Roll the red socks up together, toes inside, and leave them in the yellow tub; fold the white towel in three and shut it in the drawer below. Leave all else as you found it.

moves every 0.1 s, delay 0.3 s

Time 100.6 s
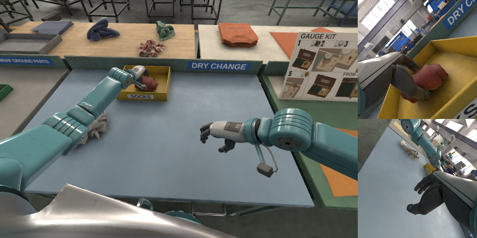C553 R525604305488599508416486553045t515517624i521577626m504577626e613564253 L449622407506593536483536408073t515498624i521410625m504410625e418581300 E515553

L500484501497500500500
L500476500497500500500
L500469501496500500500
L500468500496500500500
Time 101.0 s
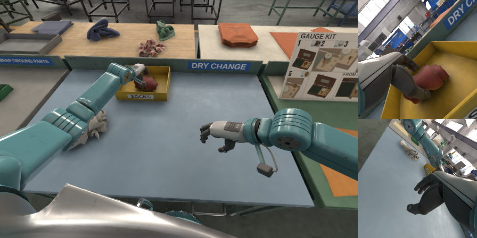C553 R525604305488599508416486553045t515517624i521577626m504577626e613564253 L449619407506595531483531407072t515497624i521410626m504410625e418578301 E515553

L496471494496499500500
L490477486496497501500e483494496
L483485474496496500500e473499488
L476492465496495500500
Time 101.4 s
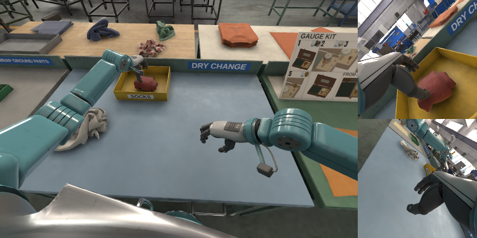C553 R525604305488599508416486553045t515517624i521577626m504577626e613564253 L449608407506596526483527405072t515497624i521410626m504410625e417574304 E515553

L472497459495494500500
L471498456495493500500
L471499455495493500500
L470499455495493501500
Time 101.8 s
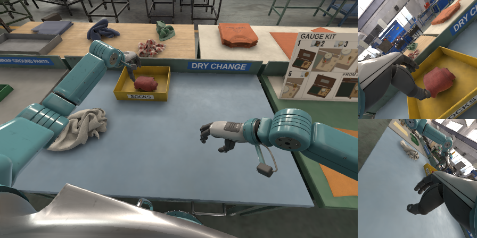C553 R525604305488599508416486553045t515517624i521577626m504577626e613564253 L444601399505598522488522403072t515497624i521410626m504410625e406574299 E515553

L470499456495492501500
L470499456495492500500
L470499455495493500500
L469499455495493500500
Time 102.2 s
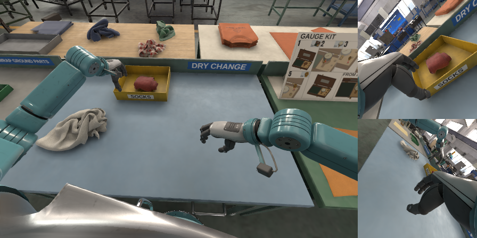C553 R525604305488599508416486553045t515517624i521577626m504577626e613564253 L430600378502599515499515401072t515497624i521410626m504410625e391574286 E515553

L470499456495493500500
L472499457495493500500e482492461
L473499458495493500500e493509460
L472500460495493500500e499515460
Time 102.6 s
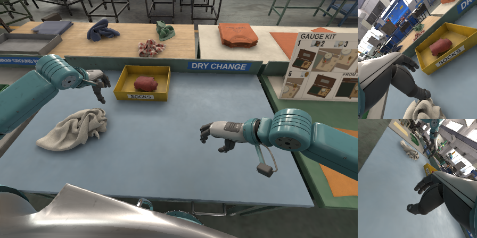C553 R525604305488599508416486553045t515517624i521577626m504577626e613564253 L418600359501600509509509401072t515497624i521410626m504410625e377566271 E515553

L477499469496495501500
L485500480497497501500
L492500490
L497500497499499500500
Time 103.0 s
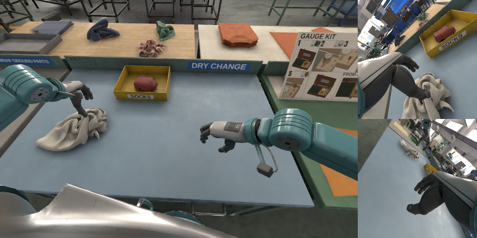C553 R525604305488599508416486553045t515517624i521577626m504577626e613564253 L407599341501600503519503402072t515497624i521410626m504410625e372566255 E515553

hold
hold
hold
hold
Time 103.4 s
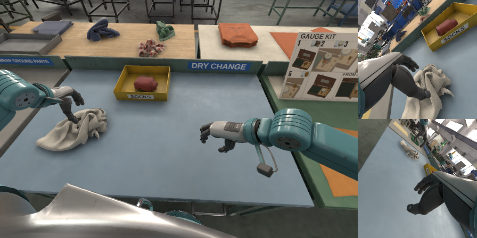C553 R525604305488599508416486553045t515517624i521577626m504577626e613564253 L403599335500600500522500402072t515497624i521410626m504410625e373568249 E515553

L501502499500502501500t500495500i500505500m500506500
L502504497501505503500t500489500i500511500m500511500
L504506495501509505500t500489500i500511500m500512500
L506508494501512506500t500489500i500511500m500512500
L507510493501513507500t500490500i500512500m500512500
